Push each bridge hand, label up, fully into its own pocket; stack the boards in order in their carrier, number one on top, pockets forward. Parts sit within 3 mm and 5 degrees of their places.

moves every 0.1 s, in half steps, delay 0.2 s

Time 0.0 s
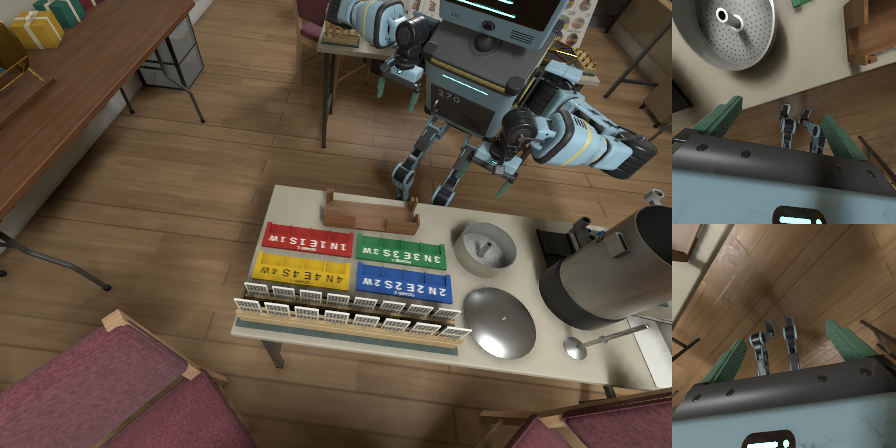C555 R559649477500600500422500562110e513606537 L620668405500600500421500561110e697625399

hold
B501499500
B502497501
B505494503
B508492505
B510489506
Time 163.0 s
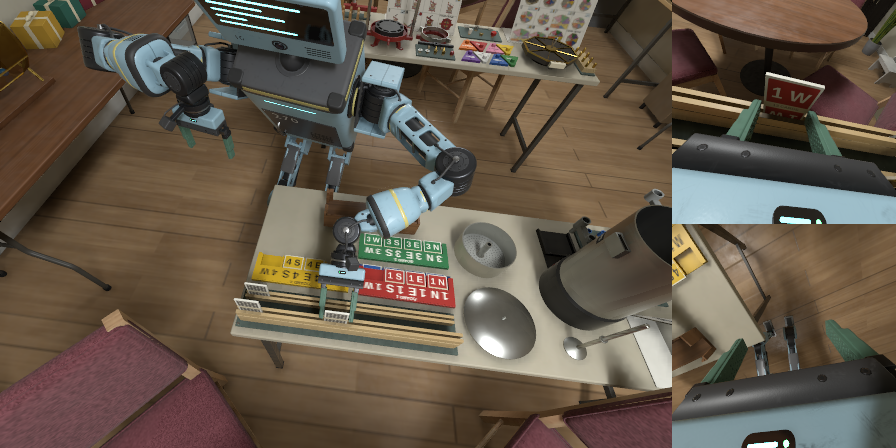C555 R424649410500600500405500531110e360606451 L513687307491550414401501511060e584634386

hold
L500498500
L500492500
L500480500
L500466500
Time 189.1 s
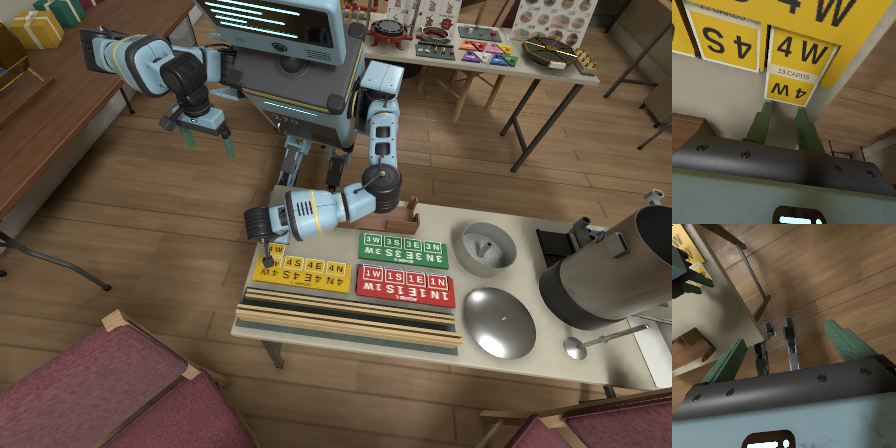C555 R424649410500600500405500531110e360607450 L468704375505595530401501512034e540638375

L496508473476500504500
L495506456482500502500
L496502452484500502500
L496500459489500502500
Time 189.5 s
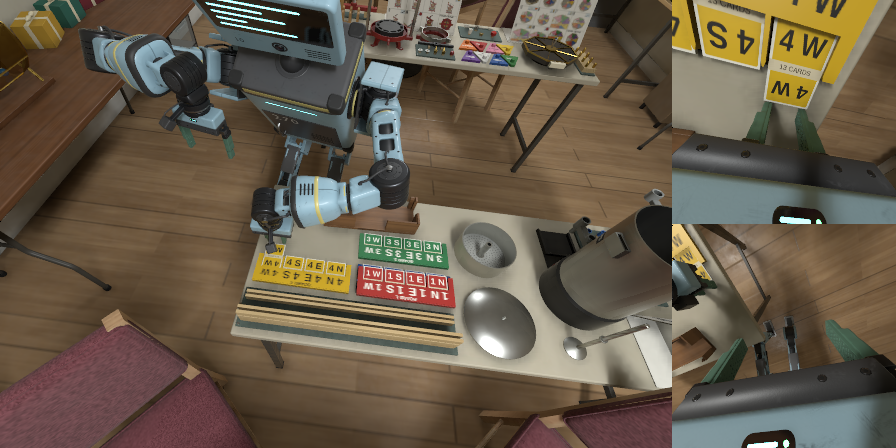C555 R424649410500600500405500531110e360607450 L468706371502599510401501511034e542635375

L496500473494500501500
L497500486
L498500492
L499500494
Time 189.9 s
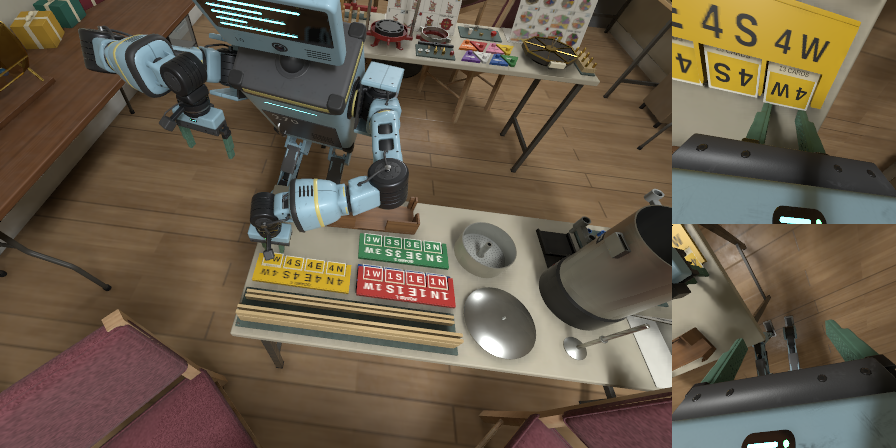C555 R424649410500600500405500531110e360607450 L467707365501600505401500511034e541635375

hold
hold
hold
L514484500
L530468498500502500500e531476501
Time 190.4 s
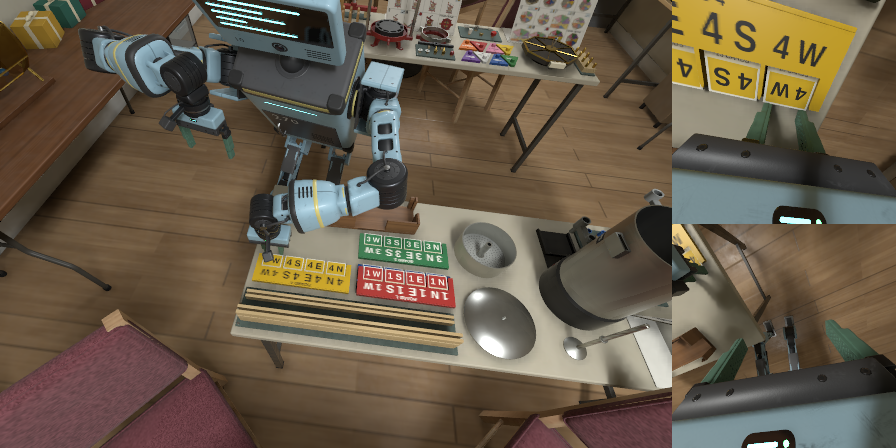C555 R424649410500600500405500531110e360607450 L467707364501600505401500511034e541635375

L555460493500512500500e553470503
L580462483500522500540e574476507
L599464476499534502540e589486513
L609470471499546502540e597490520
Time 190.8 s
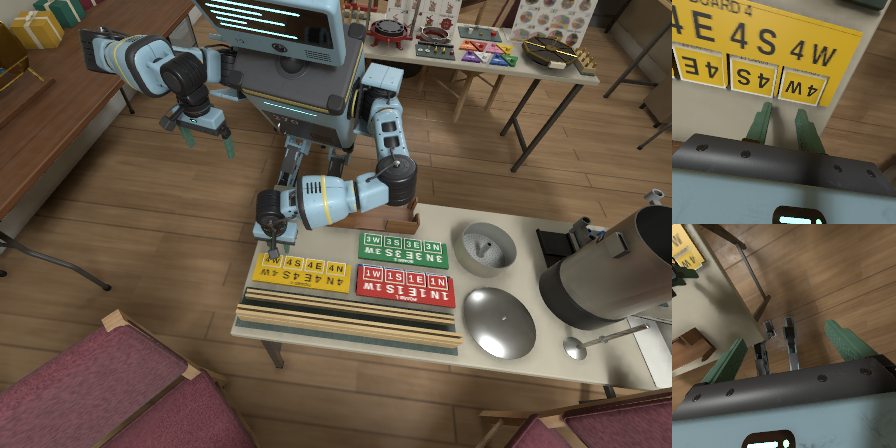C555 R424649410500600500405500531110e360607450 L476700363501600505402500518034e552630376

L613478469500552500540e595494526
L614480467500552500534e594498532
L616484468500552500500e590500537
L614484467499554502500e583500542
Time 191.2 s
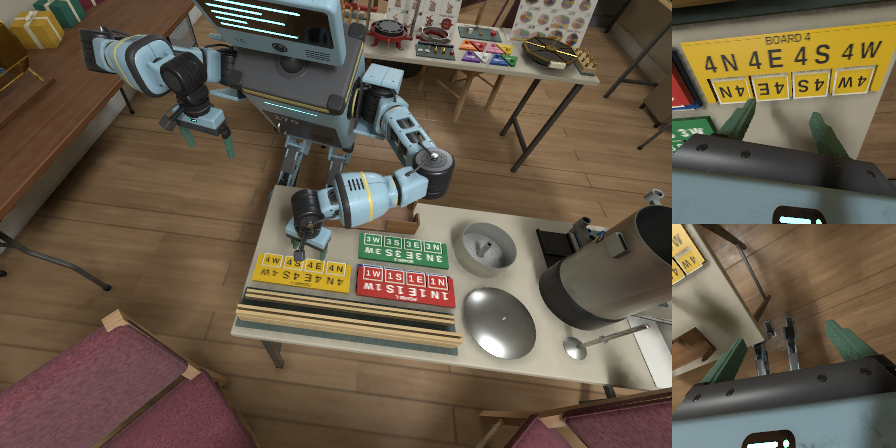C555 R424649410500600500405500531110e360607450 L500694356501600504414499550090e574629381

L612488468499556502500e575502542
L614492467498556499500e568504542
L614496467498558499500
L611496465499558502500
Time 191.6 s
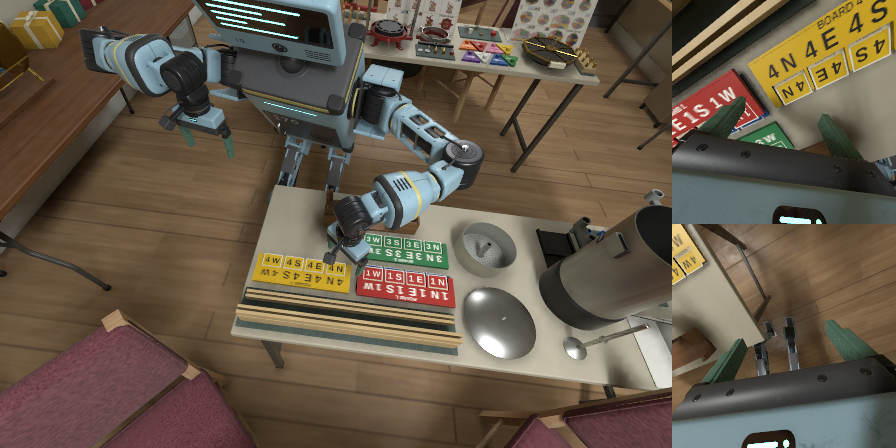C555 R424649410500600500405500531110e360607450 L526691349501600503441499581102e591630391

L610502466499560502500
L606506469497558501500
L590512472498552499500
L569518478500544500500e516502515
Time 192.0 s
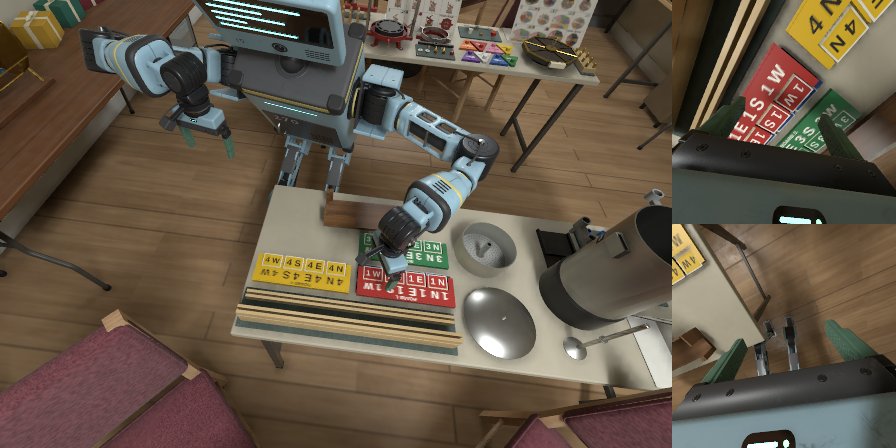C555 R424649410500600500405500531110e360607450 L550690341501600501482499598102e602633400

L542520487500530500500
L522518493498514499500
L509512497498506499500
hold
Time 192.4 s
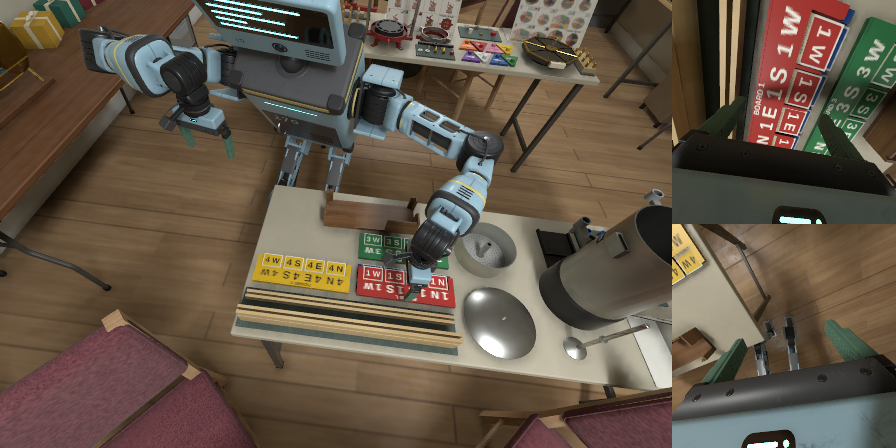C555 R424649410500600500405500531110e360607450 L564694337501600501510499599102e605634402

hold
hold
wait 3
L500516500
L502532501499498502500
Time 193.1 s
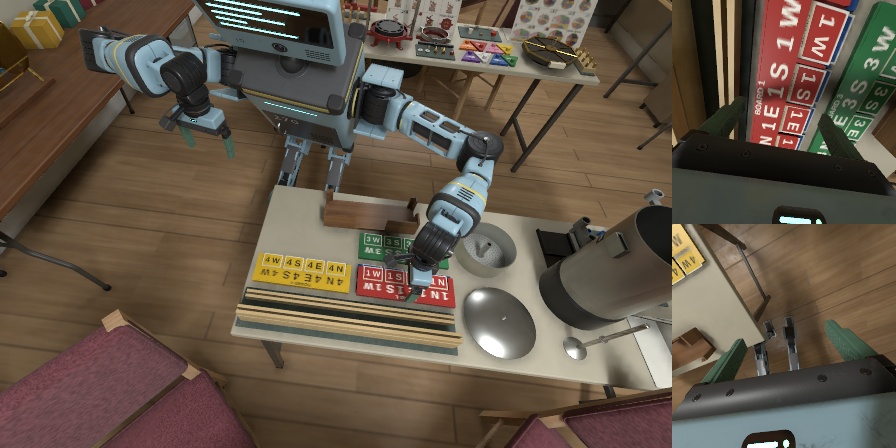C555 R424649410500600500405500531110e360607450 L564695337501600500512500599102e605634402

L502536501
L502530501
L500522500
L500514500
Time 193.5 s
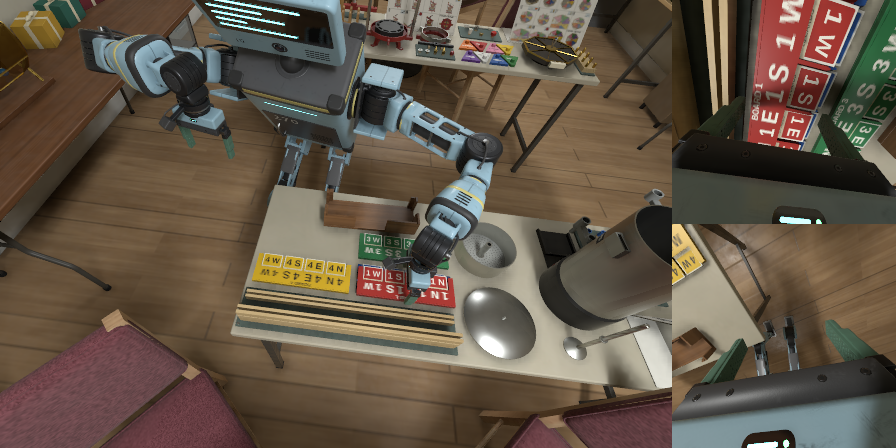C555 R424649410500600500405500531110e360607450 L565701337500600500511500599102e605636403

hold
hold
hold
L499500502502500501488
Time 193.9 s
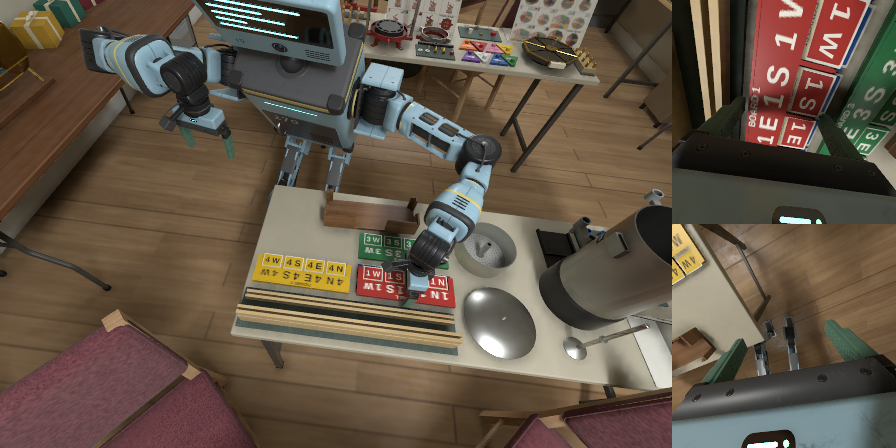C555 R424649410500600500405500531110e360607450 L565704337500600500511500599102e605636402

hold
hold
hold
L500500500
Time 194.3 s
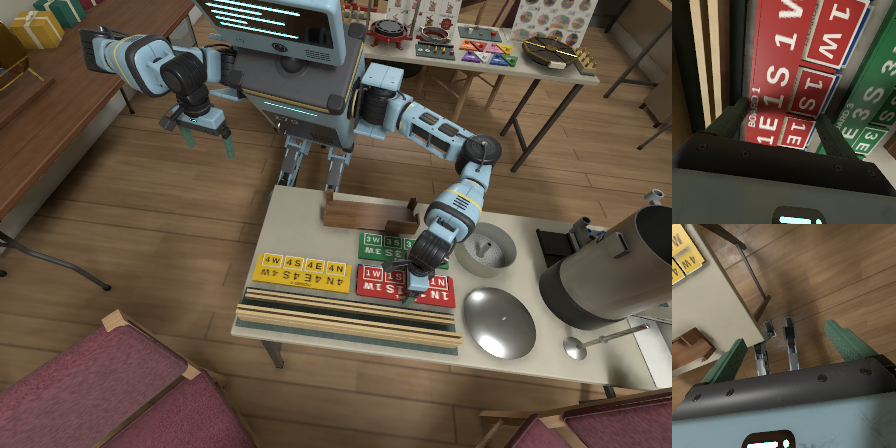C555 R424649410500600500405500531110e360607450 L565704337500600500511500599093e605636402

L500496500
L500488500501500498500
L493476503511500498500
L486468507520500499500
L470470514518500498500
L454478523513500499500
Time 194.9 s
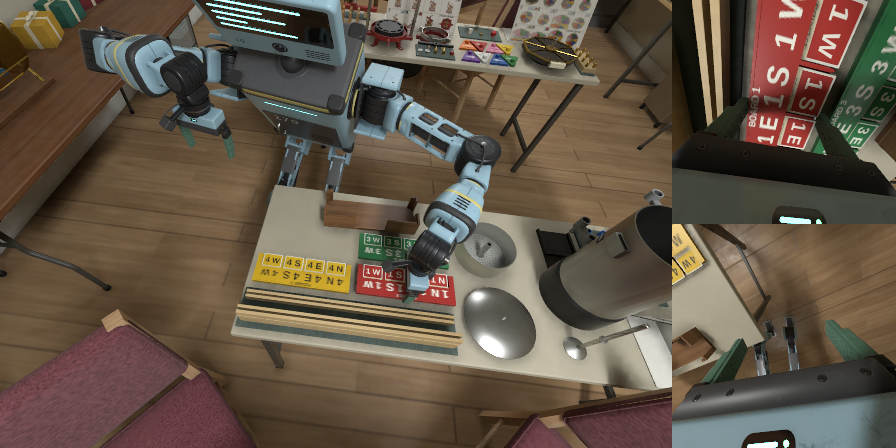C555 R424649410500600500405500531110e360607450 L563699338501600509511491599093e602635400

L441486533510500499500e482486484
L430490538510500499500
L423492541508500498500
L420496543506500499500
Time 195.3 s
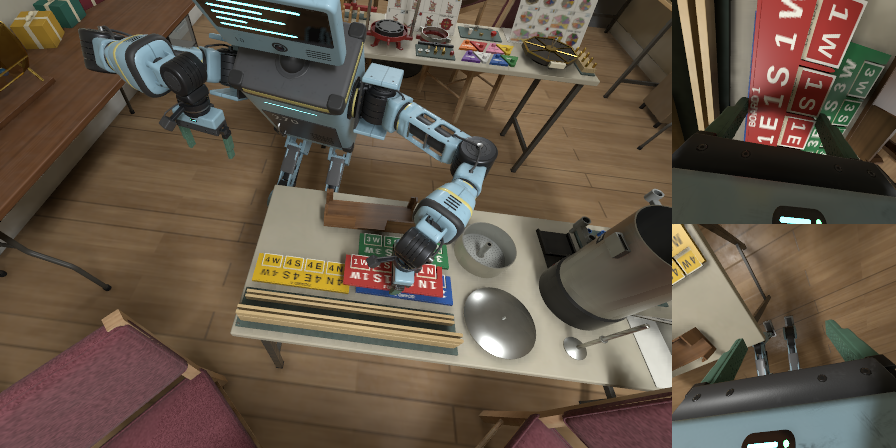C555 R424649410500600500405500531110e360607450 L550696345502599517511483598093e598633395

L417498544504502500500
L418500545e471492479
L421502544
L420502543
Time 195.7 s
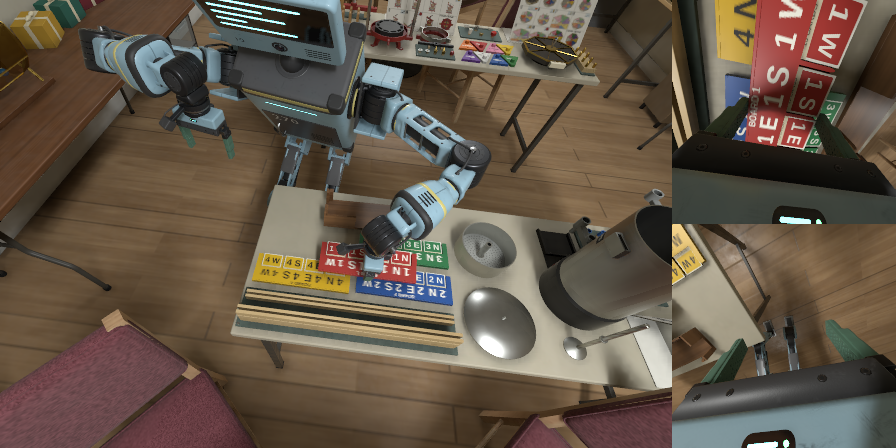C555 R424649410500600500405500531110e360606450 L532696355503598521511479597093e592632391

L420504543
L420504543497500501500e455496473
L420508543e453492474
L422508543494500501500
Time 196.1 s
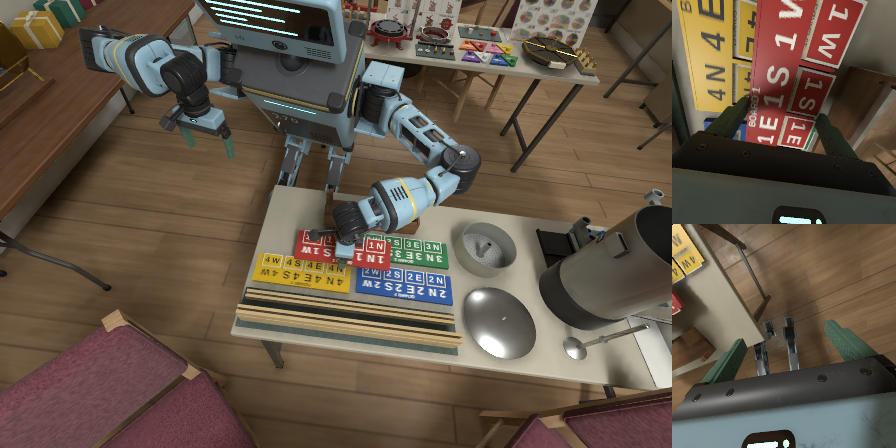C555 R424650410500600500405500531110e360607450 L515697364503598520511480597093e583632385

L429508540493500503500
L438512536493500503500
L451514528492500502500
L461516520487500501500
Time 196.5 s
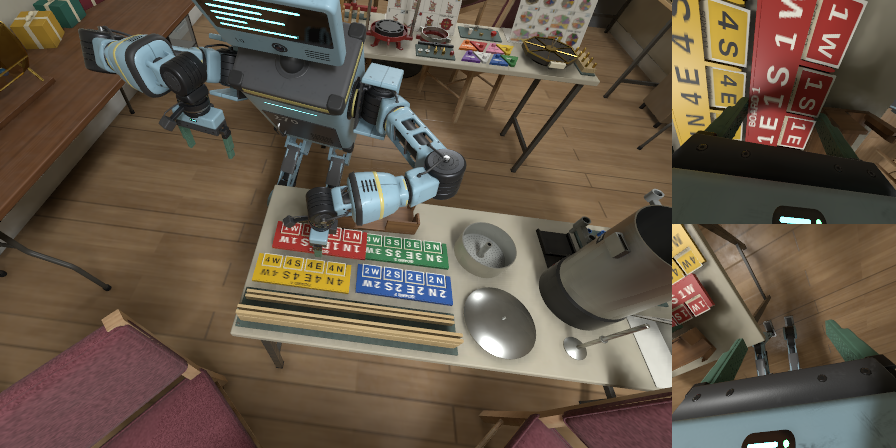C555 R424649410500600500405500531110e360607450 L500699372502599516511484598093e575632381

L475518513482500502500
L487518508479500503500
L497510505487500501500e496492500
L499502502
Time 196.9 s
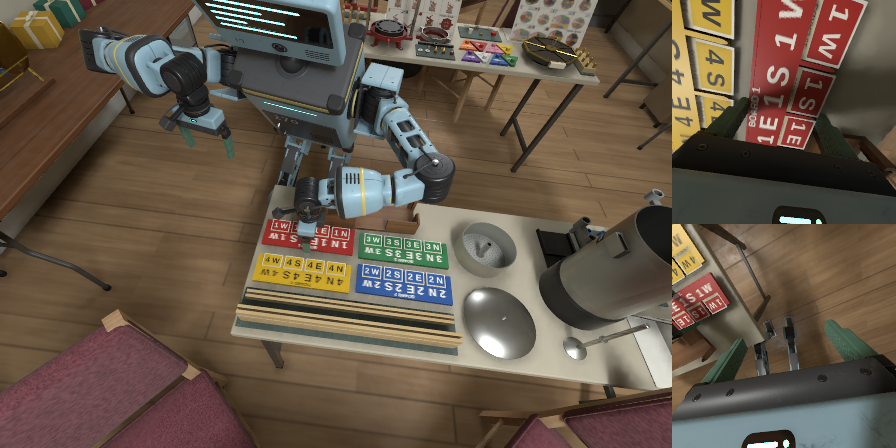C555 R424649410500600500405500531110e360607450 L493704377500600502511498599093e569633379

hold
hold
hold
hold
hold
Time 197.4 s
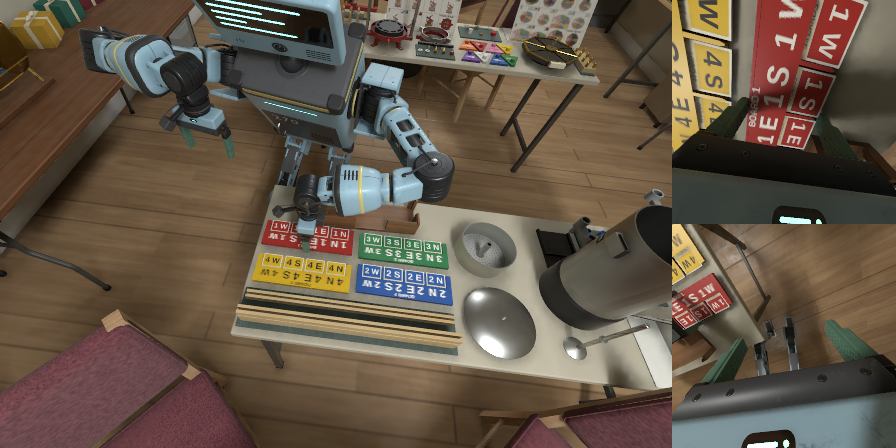C555 R424649410500600500405500531110e360607450 L493704377500600501511499599093e568632379

L501502503499500502500
L503506507
L503508507
L501508503
L500508500
hold
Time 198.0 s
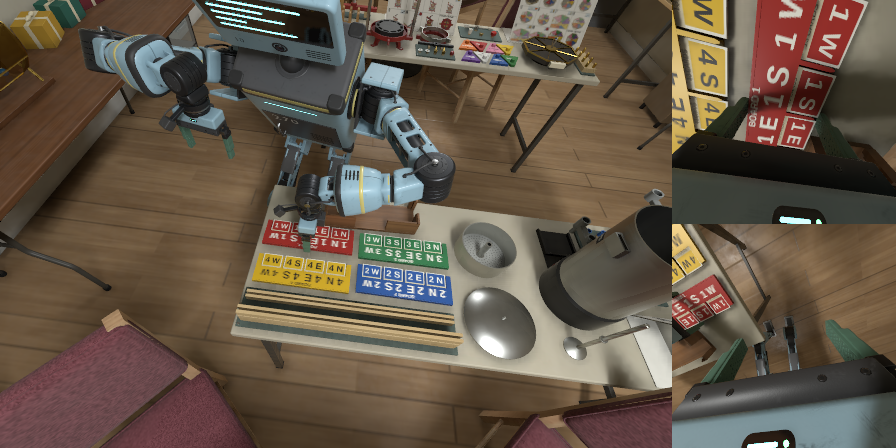C555 R424649410500600500405500531110e360607450 L493705378499600500511500599093e569633379

L500502500
L500502500500498500509
hold
hold
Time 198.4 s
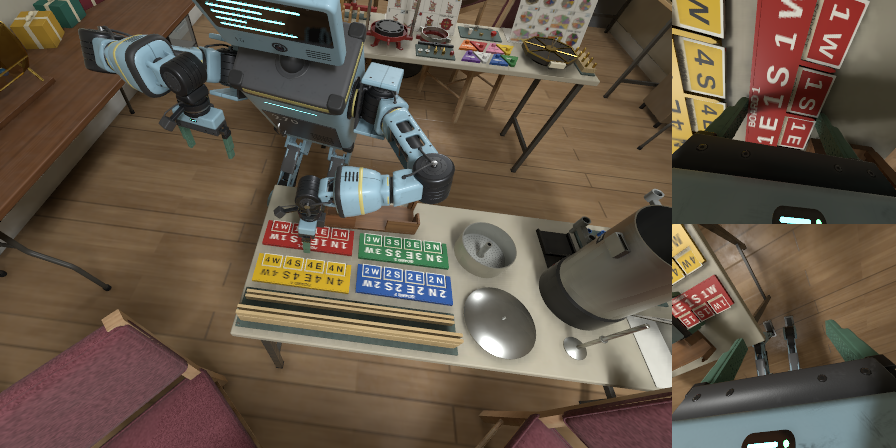C555 R424649410500600500405500531110e360607450 L493706378500600500511500599094e569634379

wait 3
R500498500 L500496500
R500490500e499512490 L500488500e506510502
R500478500e498516484 L501478498e508512505
R500468500e500506486 L501470498e507502507
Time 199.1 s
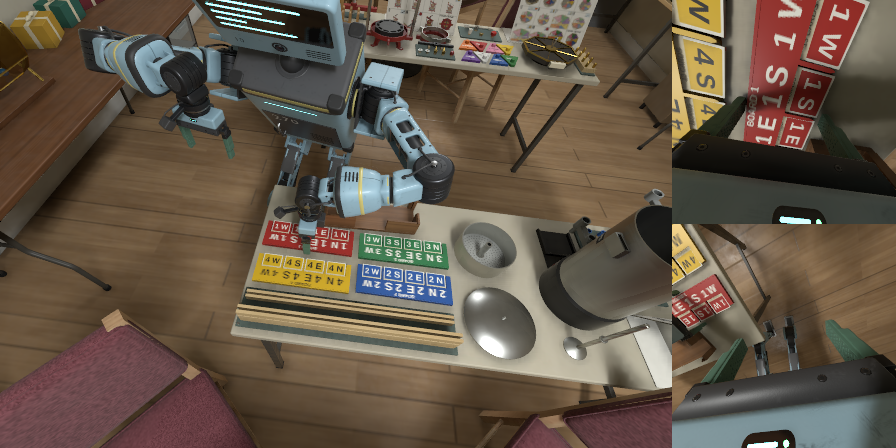C555 R424649410500600500405500531110e360607450 L493706378500600500510500599102e569633379

R500460500e502492489 L500460500e505490508
R500452500e507484490 L500452500e505484508
R500444500497500501500e508480491 L498444499499500502500e505480508
R502450501e507478493 L500450500e503478507
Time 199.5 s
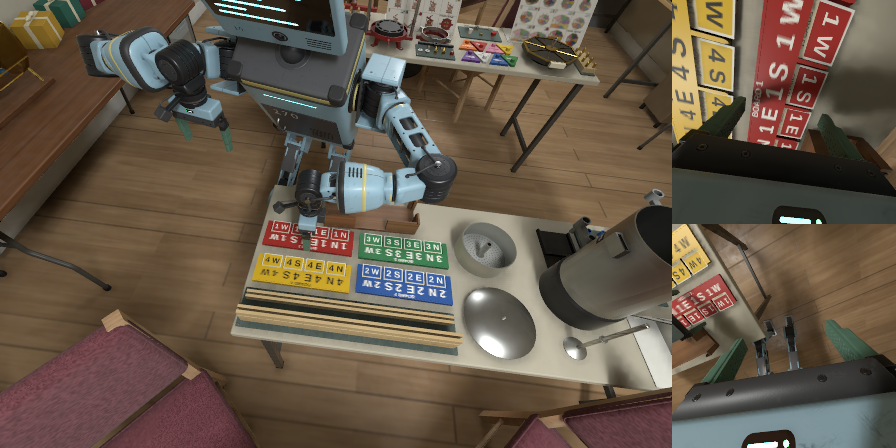C555 R424641410500600500405500531110e361606447 L493698378499600500510500599102e570633381

R500460500e505478496 L500460500e501476506
R500466500e504478498 L500466500e498476506
R500458500e507472497 L498458499498500499500e498472506
R500456500e506468499 L500456500e498468506
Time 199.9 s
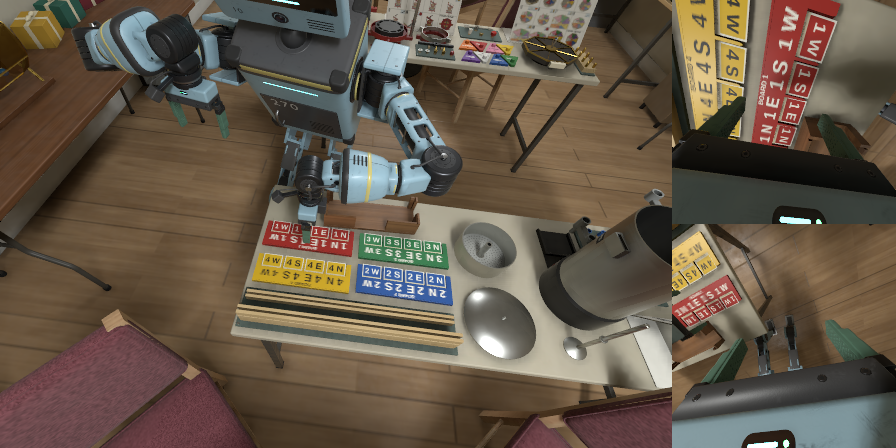C555 R424630410500600499405500531110e362602446 L493687377499600500510500599102e571628382

R500458500e504468500 L500458500e500470507
R500458500e506468502 L500456500e500468507
R500460500e506468502 L500460500e500468507
R500464500e505470503 L500464500e499470509
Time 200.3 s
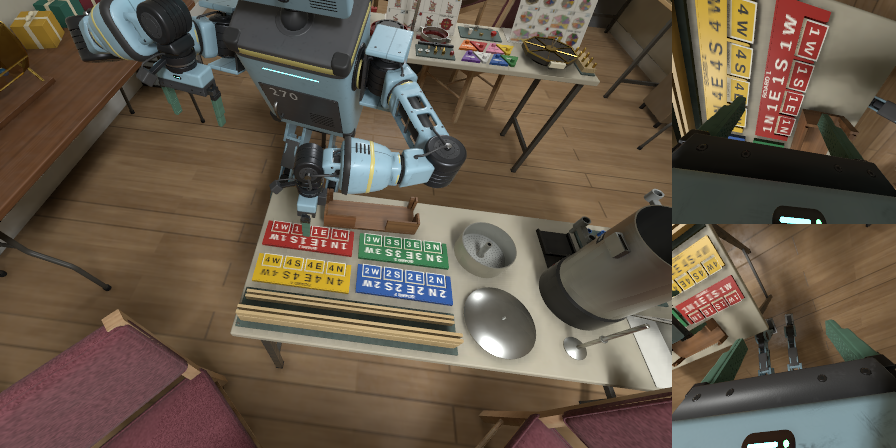C555 R424620410500600499405500531110e363594446 L493677377499600499510501599102e571620384

R502460501e507466504 L499460497e500468512
R502456501e507462507 L500456500e500462512
R500458500e506464509 L500458500e501462513
R500460500e506466509 L500460500e500466514
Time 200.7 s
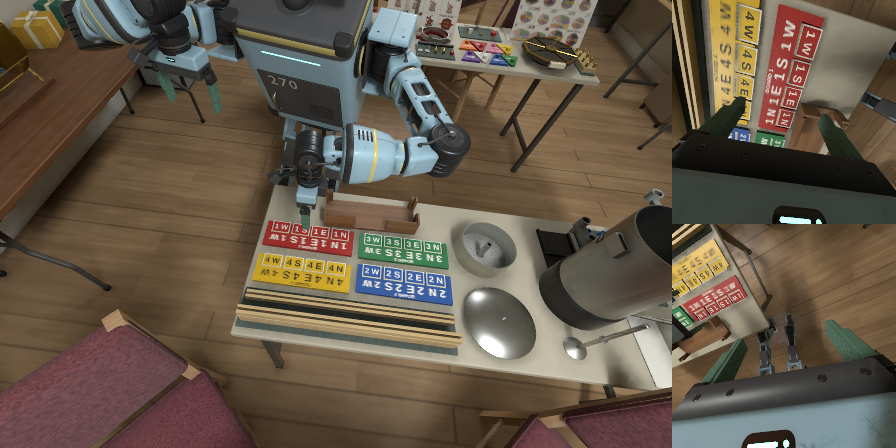C555 R424611410500600499405500531110e364587447 L493668377499600499510501599102e570613386

R500460500e508464510 L500460500e499466516
R500462500e508466513 L500462500e500466519
R500466500e509468515 L499466502e498468522
R500474500e510470518 L501474503e498470525
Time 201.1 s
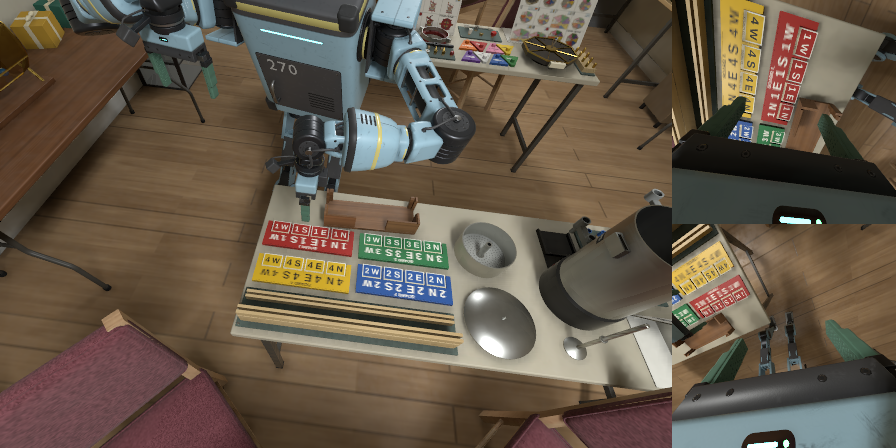C555 R424602410500600499405500531110e366579449 L493659377499600499510501599102e570605389

R499486497e509480515 L502486501e498484522
R499498497503500499500e508498505 L501500503503500499500e497504515
R499506497e504510498 L501508503e497514505
hold
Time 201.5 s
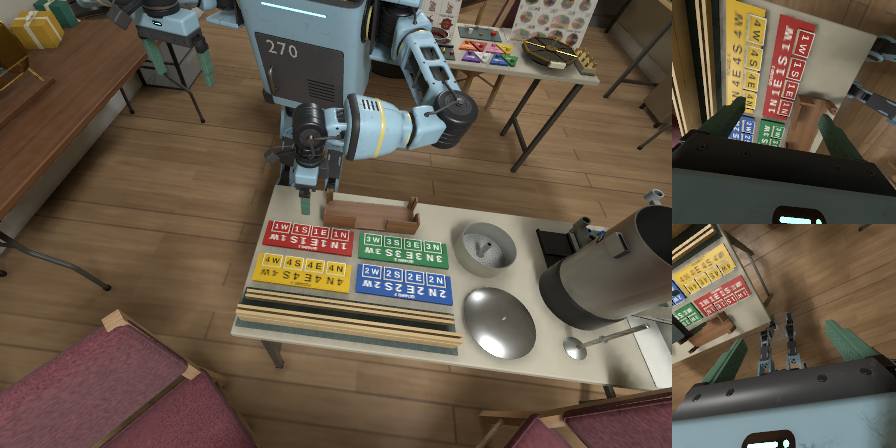C555 R424597410500600499405500531110e368575452 L493654378499600500510500599102e569602394

hold
hold
hold
L498512484
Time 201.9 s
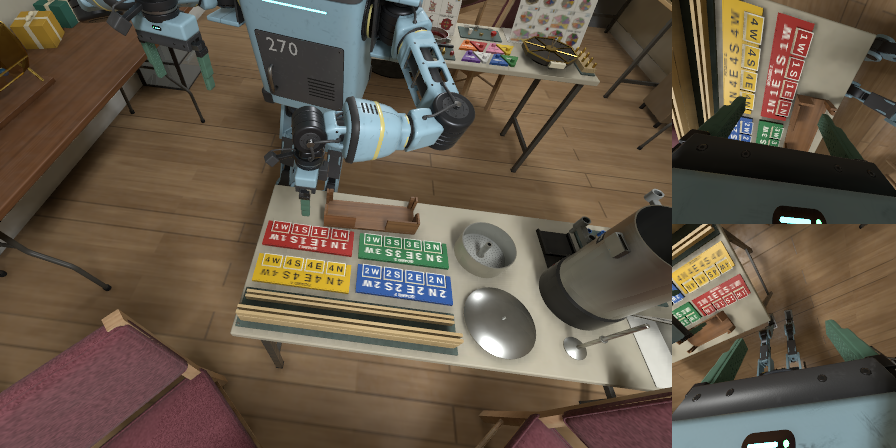C555 R424598410500600500405500531110e369576452 L493655378500600501510500599102e569603394

L497530467
L494548453500502500500
L493560441
L492574431
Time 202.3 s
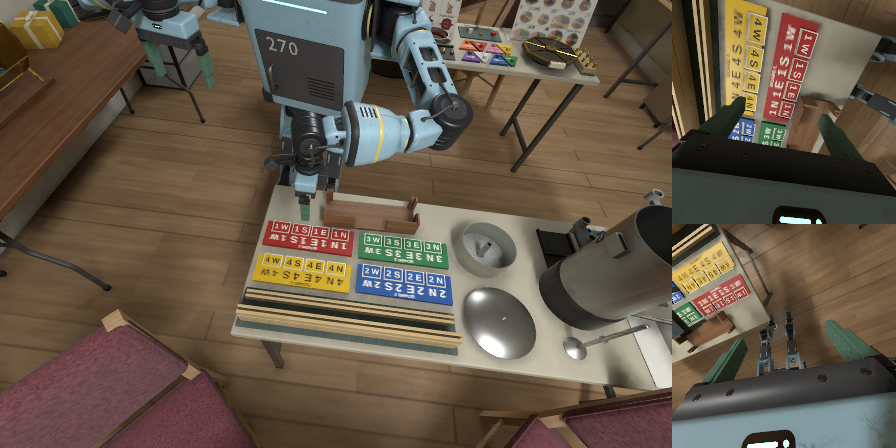C555 R424598410500600500405500531110e369576452 L493660373500600501510499599102e567605394

L491586425
L491590425
L492590431497502501500
L494580446
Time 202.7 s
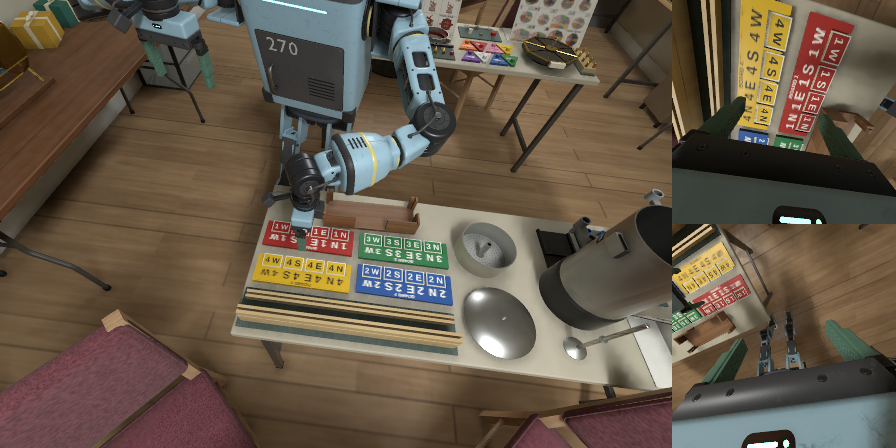C555 R424598410500600500405500531110e369575452 L491678358500600501511499599102e557612394

L496566462
L498548477
L498530489
L498514496
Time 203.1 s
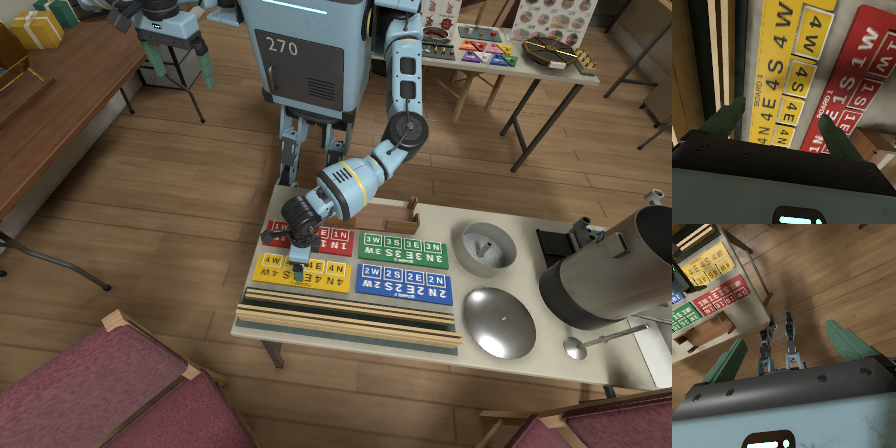C555 R424598410500600500405500531110e369575452 L490694348500600501512499599102e546618396

L498504499498500499500
hold
hold
hold
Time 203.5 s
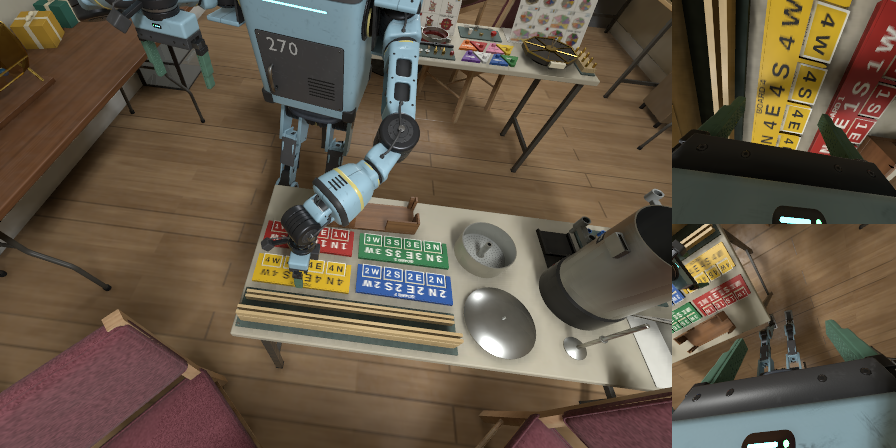C555 R424598410500600500405500531110e369575452 L490698347500600500512500599102e544619396

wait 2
L499516502
L500532504
L500536504
L499530502
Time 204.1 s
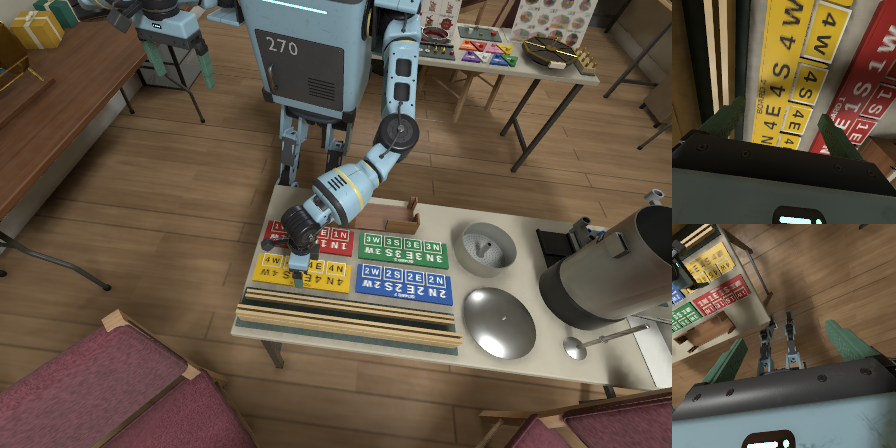C555 R424598410500600500405500531110e369575452 L490700347500600500512500599102e543621397

L498522499
L500514500
hold
L500502500
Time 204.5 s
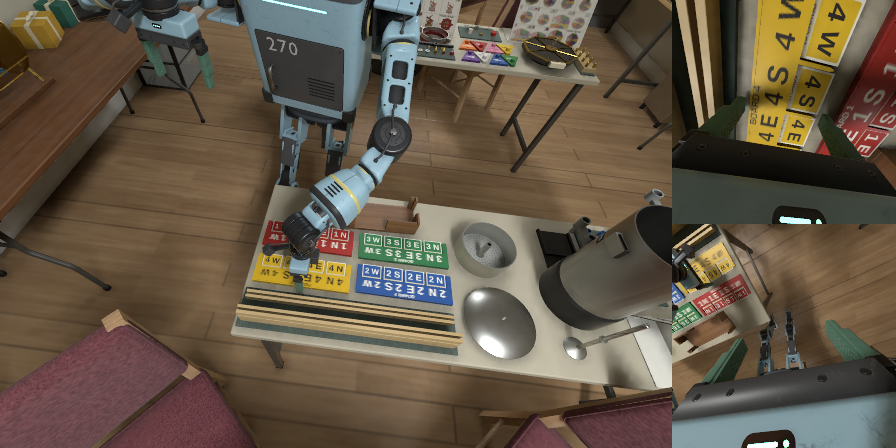C555 R424598410500600500405500531110e369575452 L490706347500600500512500599102e541623399

hold
hold
L500500500500500500488
hold
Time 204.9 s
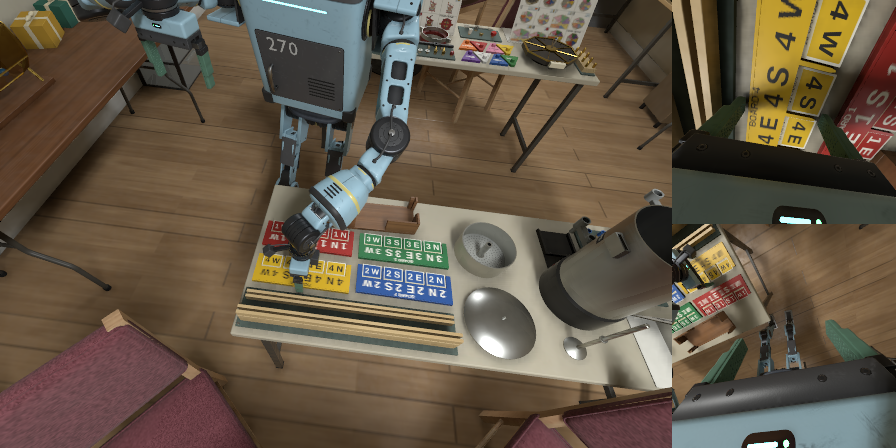C555 R424598410500600500405500531110e369575452 L490706348500600500512500599102e540623399

hold
hold
L500498500
L500494500e503490495
L500486500503500499500
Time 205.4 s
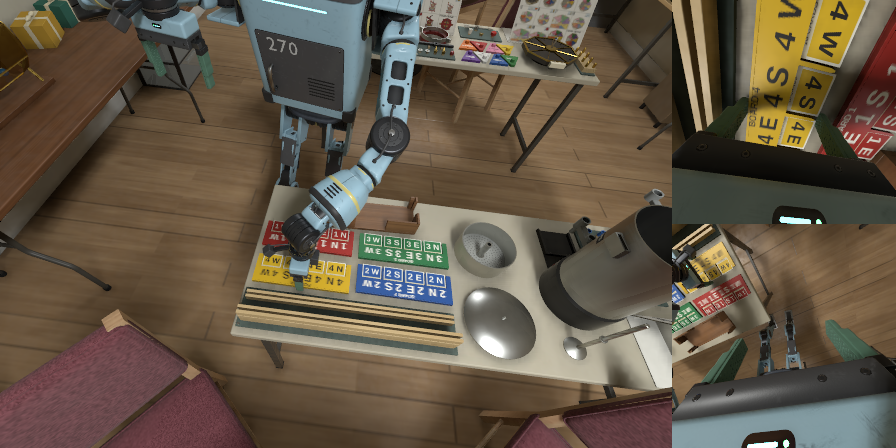C555 R424598410500600500405500531110e369575452 L490706348500600500512500599093e540623399

L500472500510500499500
L500462500518500498500
L502450501518500498500
L504442505514500500500
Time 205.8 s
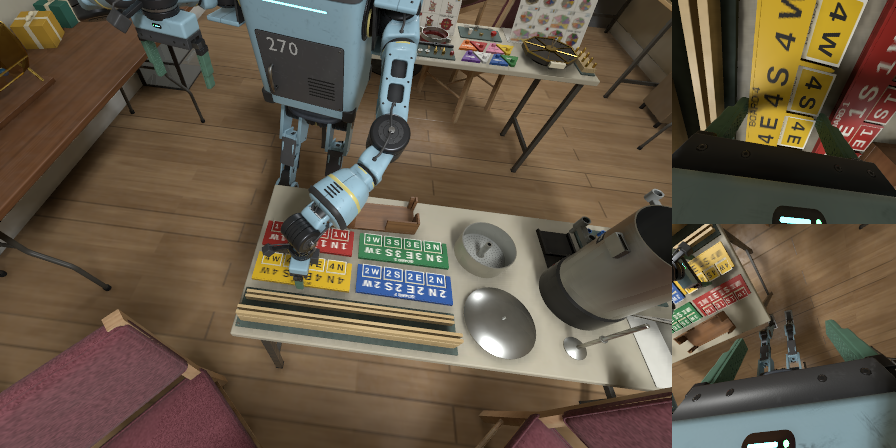C555 R424598410500600500405500531110e369575452 L490701348501600507512492599093e538620397

L517436518510500499500
L531436532508500498500
L544448545508498498500
L554464556e594488502
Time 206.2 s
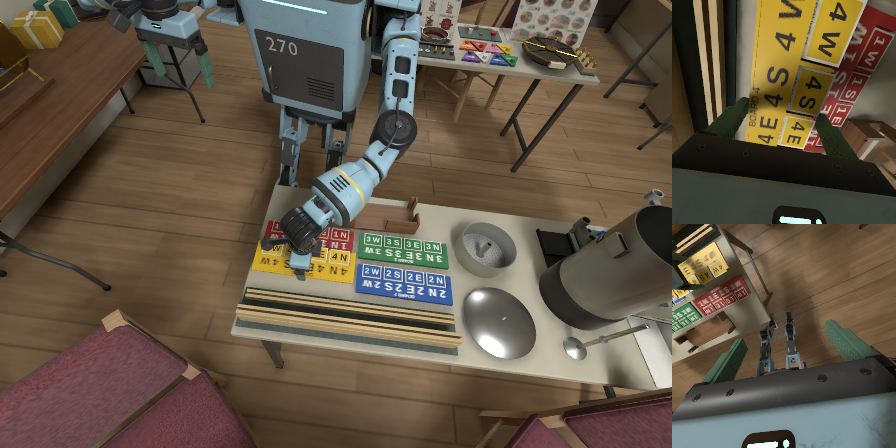C555 R424598410500600500405500531110e369575452 L494688351502599516512484598093e546615395

L560478562506498499500e599492509
L562484566e592494517
L564494567e587498523
L561494564502498501500e582494527
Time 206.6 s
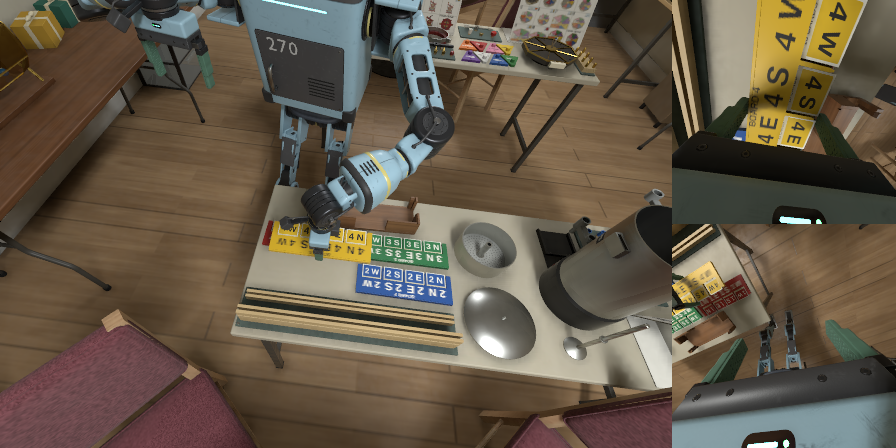C555 R424598410500600500405500531110e369576452 L506682365503598520510480597093e567613397

L561502568
L562502566
L562504566500498500500
L560506565498498499500
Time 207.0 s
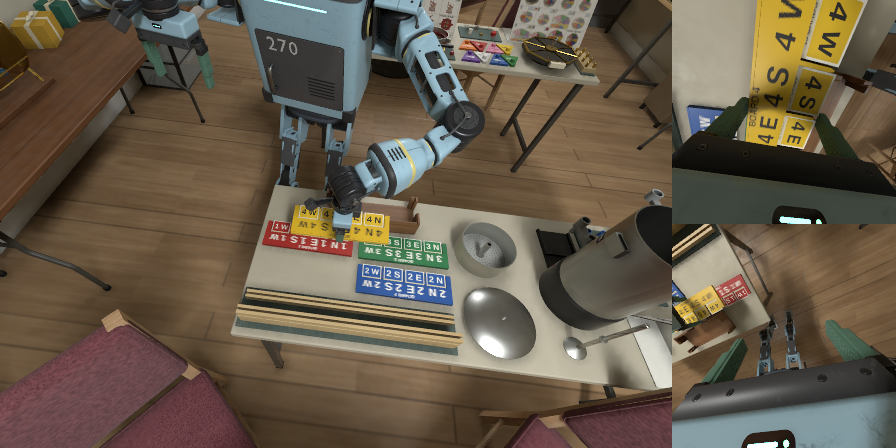C555 R424598410500600500405500531110e369575452 L520682379502598520510480598093e585612404

L560508565496498500500
L560510562494498501500
L552510555494500501500
L544510550493500500500
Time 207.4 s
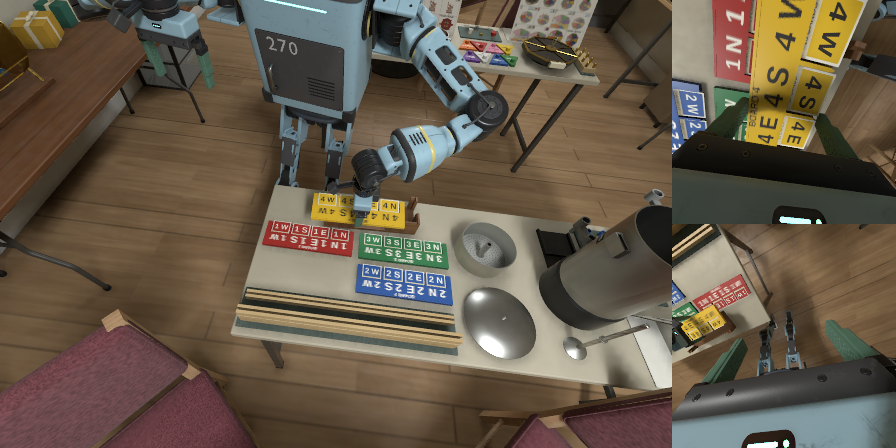C555 R424598410500600500405500531110e369575452 L533684393501599516508484598093e601610414

L536510540491500499500
L528510530490500501500
L519512519484498502500
L511512512480498501500
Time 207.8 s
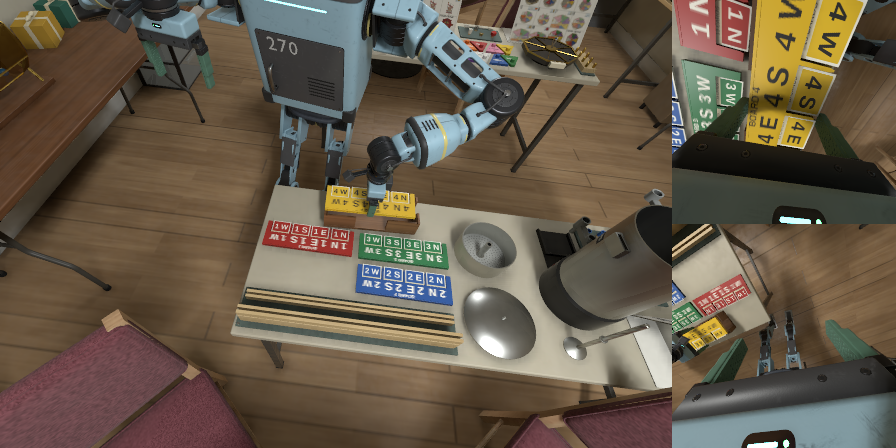C555 R424598410500600500405500531110e369575452 L541686402501600509508491599093e610607422

L505508508487500501500
hold
hold
L501498498
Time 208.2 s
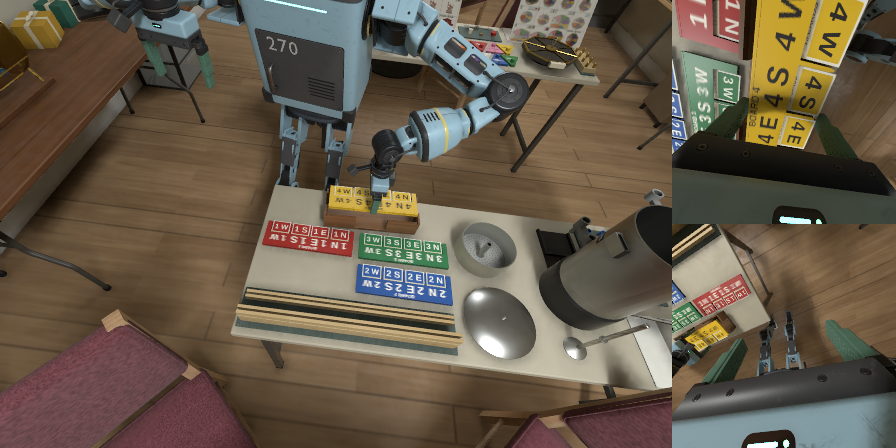C555 R424598410500600500405500531110e369575452 L543688404500600500507500600093e612606425

hold
hold
hold
L498502492
L496506483
